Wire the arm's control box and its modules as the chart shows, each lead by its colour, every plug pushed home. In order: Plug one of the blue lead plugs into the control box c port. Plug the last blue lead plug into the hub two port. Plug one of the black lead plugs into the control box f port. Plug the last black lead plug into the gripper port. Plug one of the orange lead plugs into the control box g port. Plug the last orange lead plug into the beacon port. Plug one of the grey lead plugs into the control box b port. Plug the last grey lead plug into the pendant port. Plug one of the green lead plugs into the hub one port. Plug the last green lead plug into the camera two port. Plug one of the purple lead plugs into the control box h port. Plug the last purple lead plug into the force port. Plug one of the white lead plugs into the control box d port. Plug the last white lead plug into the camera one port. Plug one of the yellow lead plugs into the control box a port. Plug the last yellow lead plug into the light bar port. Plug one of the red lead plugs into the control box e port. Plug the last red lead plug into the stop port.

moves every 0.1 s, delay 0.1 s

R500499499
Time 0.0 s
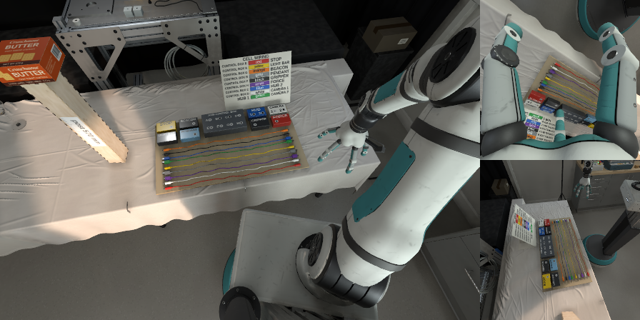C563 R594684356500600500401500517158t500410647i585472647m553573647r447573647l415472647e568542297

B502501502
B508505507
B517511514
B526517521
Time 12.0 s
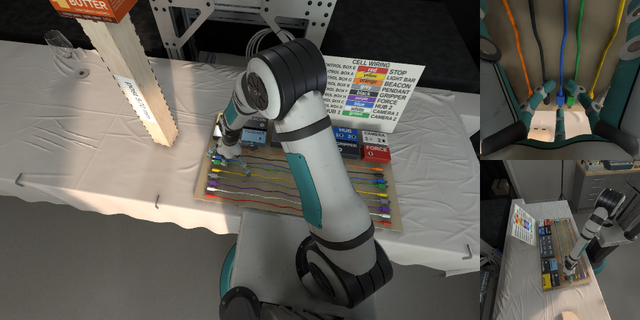C563 R486712362493600501412494453131t500382627i611464630m510513646r450570646l484495646e516562315

Rm504506499l494498499
Rm504506499l494498499
Rm505507500l493498500
Rm506509501l491497501
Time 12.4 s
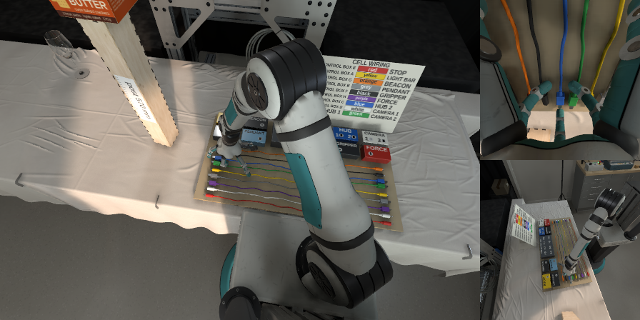C563 R486712362493600501412494453136t500382627i611464630m514519645r450570646l478493645e516562315

Rm506509502l490497502
Rl492498501
Rl494498501
Rm502504501l495499501
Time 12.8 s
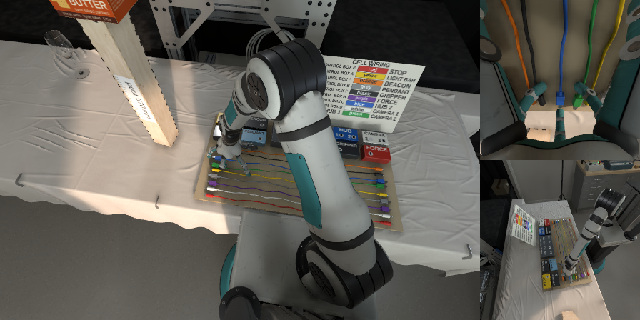C563 R486712362493600501412494453143t500382627i611464630m521528646r450570646l467489646e516562315

Rm502505501
Rm502505501
R500498500m502505501l497499500
R500495500m502503501
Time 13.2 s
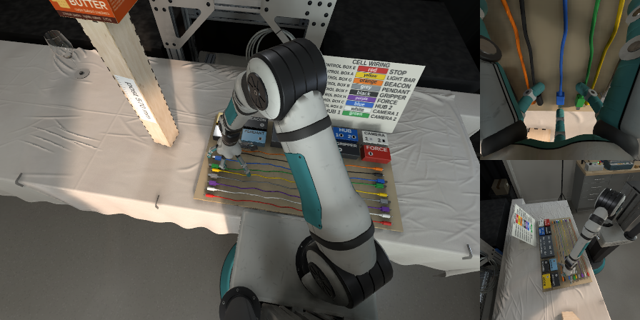C563 R486712362493600501412494453145t500382627i611464630m522531647r450570646l465489647e516562315

R501493499m500499500l500499500
R501495499m499497499l502500500
hold
hold
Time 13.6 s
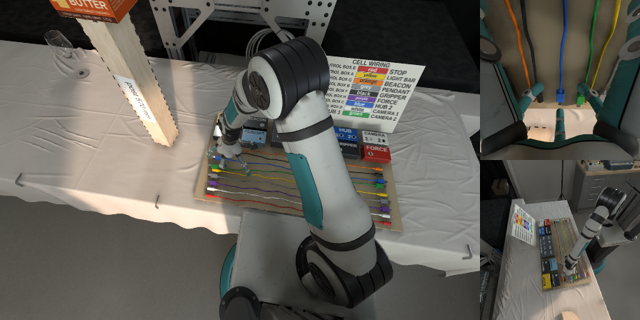C563 R486710362493600501412494453146t500382627i611464630m523532647r450570646l464488647e516561314

Rm499499500
Rm496495501l506502501
hold
Rm496495501l506502501
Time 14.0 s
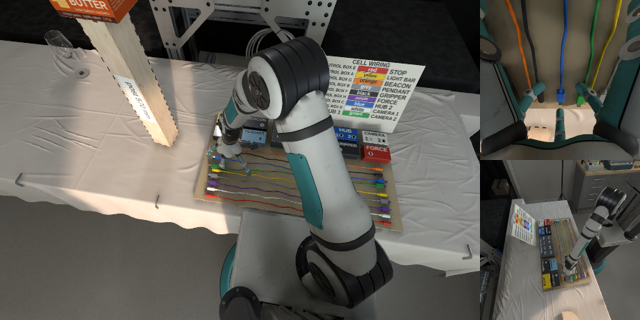C563 R486710362493600501412494453144t500382627i611464630m521529647r450570646l467489647e516561314

Rm496494500l507503500
Rm496493500l508503499
Rm495493499l509503499
Rm495494499
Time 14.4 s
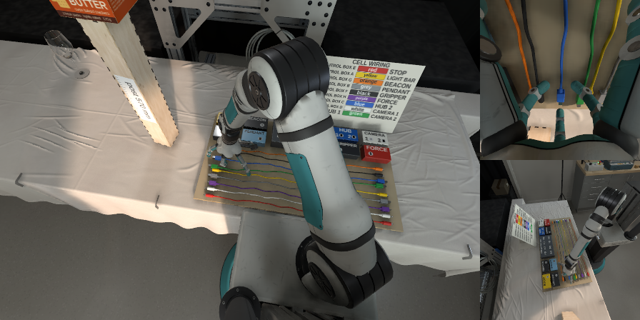C563 R486710362493600501412494453137t500382627i611464630m515521648r450570646l477492647e516561314

Rm497496499
hold
hold
R494500499
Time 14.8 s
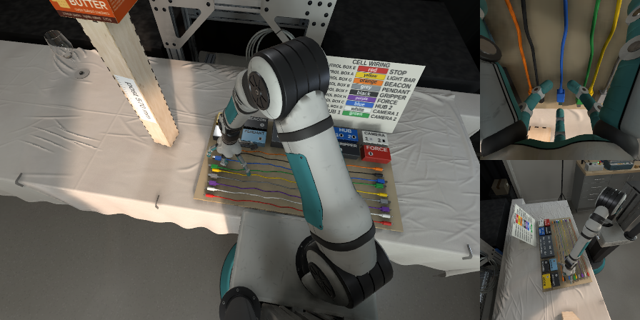C563 R486710362493600501412494453134t500382627i611464630m512517647r450570646l480494647e516561314

R486501500
R481502501
R479503501
R482502500
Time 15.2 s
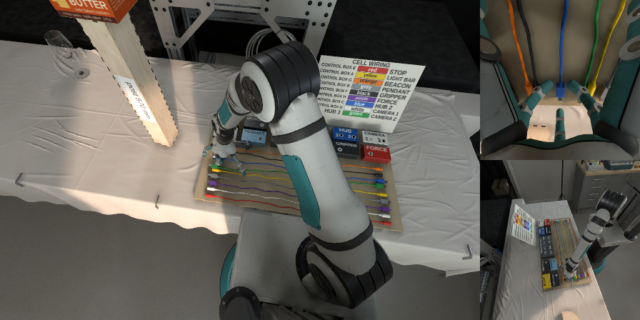C563 R478712363493600501412495453134t500382627i611464630m512517647r450570646l481494647e512564314

R487501500
hold
R499500499
Rl498501500
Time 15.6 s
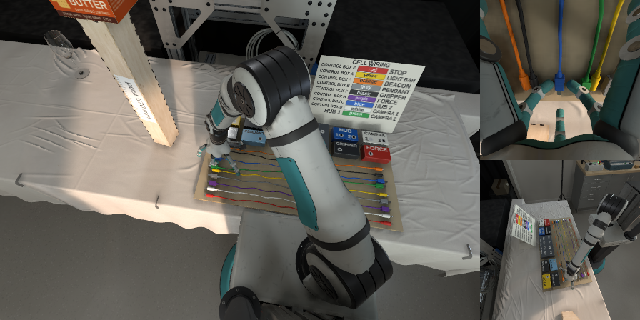C563 R475712363493600501412494453134t500382627i611464630m512516646r450570646l482493647e510565314

Rl497502500
Rm495495500r503496500l506504500
Rm494493497r507490503l510503497
Rr507490502l508502497
Rr507491502l505502497
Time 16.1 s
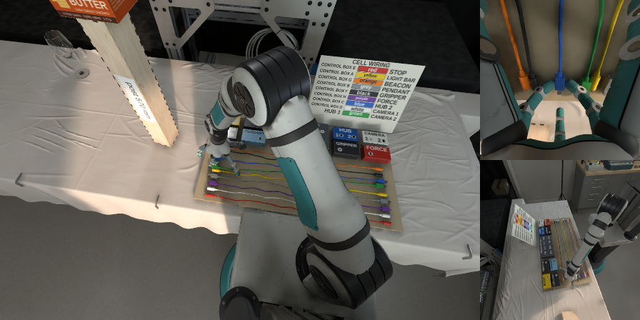C563 R475712363493600501412494453127t500382627i611464630m509513646r453566647l485496646e510565314

Rm496497498r505493500l503502498
Rr504494500
Rr503495499
Rr503495499
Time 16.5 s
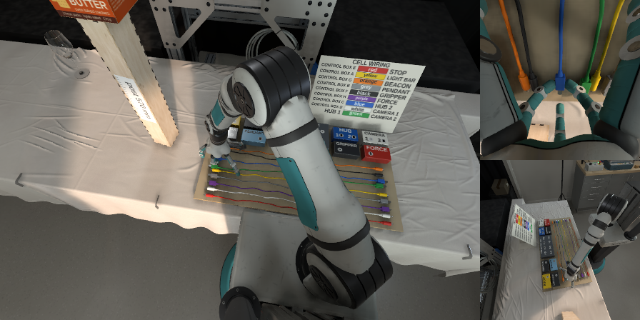C563 R475712363493600501412494453118t500382627i611464630m509512646r460556649l485496646e510565314

Rr503496499
Rr503496499
hold
hold
hold
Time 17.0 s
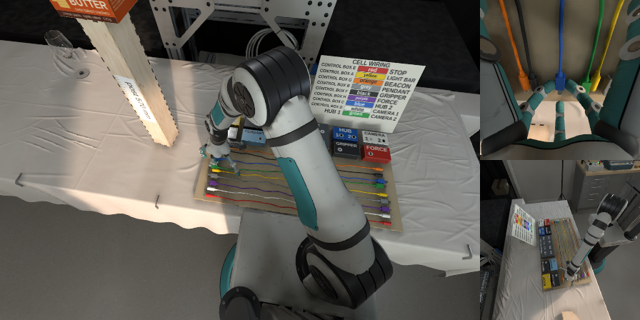C563 R475712363493600501412494453113t500382627i611464630m509512646r464549647l485496646e510565314

R500486499
R498472499
R486459496
R473455494
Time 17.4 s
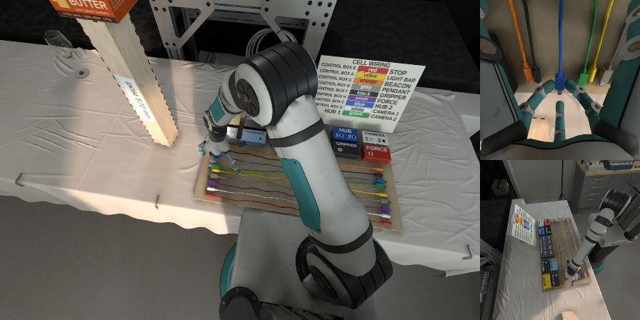C563 R472702363493600501412494453113t500382627i611464630m509512646r465549647l485496646e512559309

R468460508500501498500
R473471527499501495500
R487487545498501494500
R500500554499501494500
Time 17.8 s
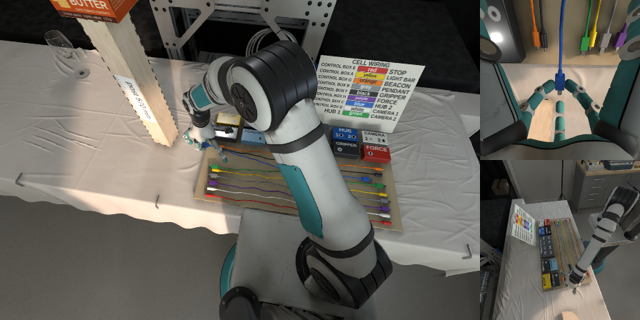C562 R462690373499600500411499454113t500382627i611464630m509512646r465549647l485496646e509561310

R509516551500501496500
R510526542500501498500
R508525527500500499500
R505517515
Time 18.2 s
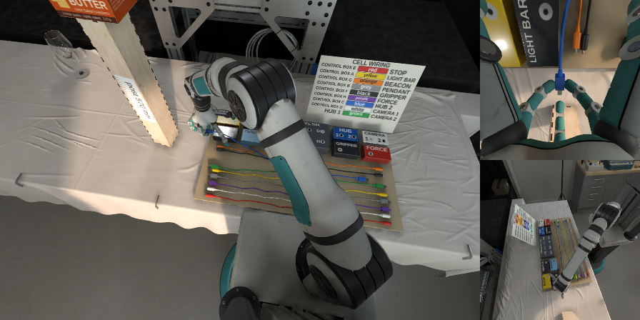C563 R465699391504600498411502455113t500382627i611464630m509512646r465549647l485496646e507577320

R502508505
R501502501
R501499499501500500500
hold
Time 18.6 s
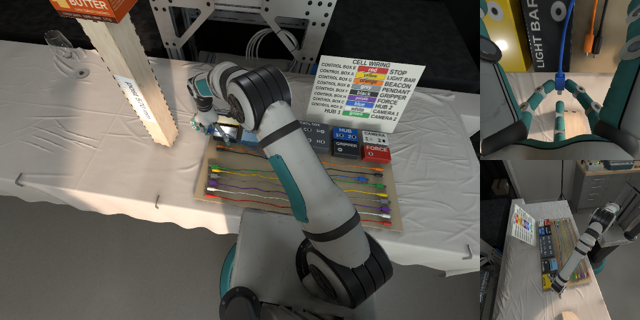C563 R466701393503600499411503455113t500382627i611464630m509512646r465549647l485496646e507579322

hold
R500502498
R501505498
R501507498
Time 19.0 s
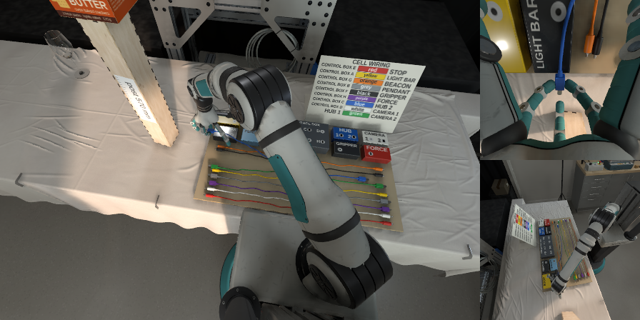C563 R466703392504600500411503455113t500382627i611464630m509512646r465549647l485496646e507580322

R500507499
R500506499
R501507499
R503507499
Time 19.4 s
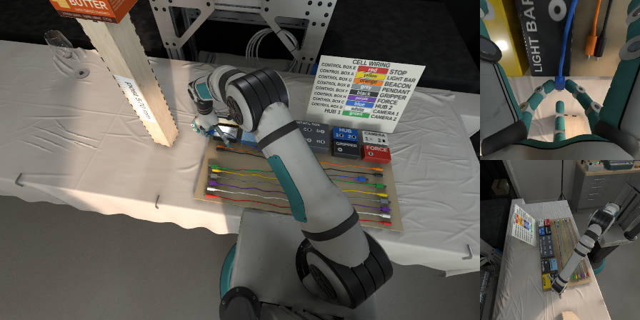C563 R466705392504600500411503455113t500382627i611464630m508512646r465549647l485496646e507581323

R505507499
R507505498
R507503498
R505500498
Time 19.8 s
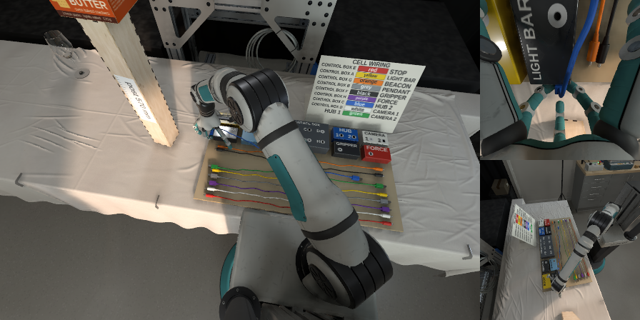C563 R467709392504600499411503455113t500382627i611464630m508512646r465549647l485496646e507583323

R502497498500501500500
R497489493500508501500
R492480486501517503500
R493483480503532505500
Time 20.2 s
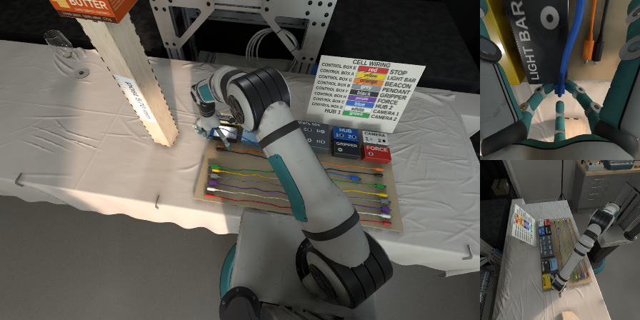C563 R467706390502600499407502462113t500382627i611464630m508512646r465549647l484496646e507581322

R498493478504544506500
R500499479504547506500
R500499481504544506500
R502499484504542504500
